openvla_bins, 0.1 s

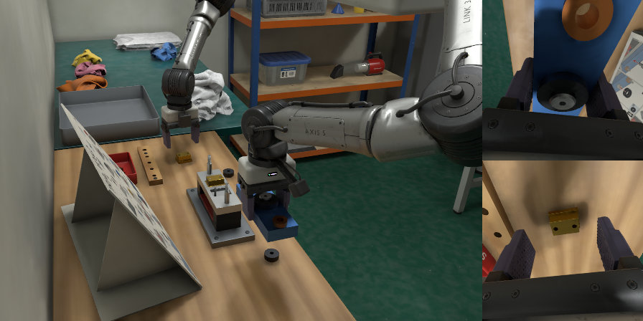R -175 -60 1351, -2 89 46, 89 -19 41, 75. L 45 89 886, -2 89 46, -94 14 -30, 58. Base. Camera 633, 2 -89 -46

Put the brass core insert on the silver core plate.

129 136 130 128 128 128 155 128 128 128 128 128 128 122 128 128 128
